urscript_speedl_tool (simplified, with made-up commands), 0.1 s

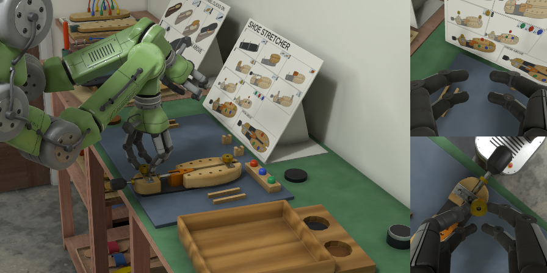R -120 749 1435, 0 100 0, -88 0 47, 21, tips 18 -18 146, 18 19 146, -18 11 143, -18 -10 144. L -21 678 1726, 45 74 50, 75 0 -67, 28, tips 18 22 130, 18 -21 130, -18 -22 131, -18 22 131. Base. Camera 816, 1 43 90, 100 -2 0

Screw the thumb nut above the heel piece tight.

right: speedl(in_tool([0.003, -0.032, 0.000, 0.00, -0.01, 1.76]), a=5)
right: rq_move(244)
right: set_thumb([-0.001, 0.015, 0.002])
right: set_index([0.000, -0.013, -0.002])
right: set_middle([0.000, 0.000, 0.000])
right: set_ring([0.000, 0.000, 0.000])
left: speedl(in_tool([0.000, 0.000, 0.000, 0.00, 0.00, 0.00]), a=5)
left: rq_move(199)
left: set_thumb([0.000, 0.000, 0.000])
left: set_index([0.000, 0.000, 0.000])
left: set_middle([0.000, 0.000, 0.000])
left: set_ring([0.000, 0.000, 0.000])
set_base([0.000, 0.000, 0.00])
